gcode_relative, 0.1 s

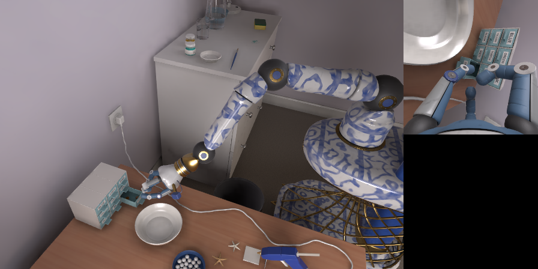R 690 403 58, 63 53 -57, 72 -14 68, 10, tips 0 0 146, 16 10 108, -17 10 108. Camera 315 898 838, 26 -72 -65, -93 -37 4

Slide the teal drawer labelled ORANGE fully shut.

G91 G1 X0.7 Y0.1 Z-5.5 A-0.1 B-1.5 C-0.2 S10.1
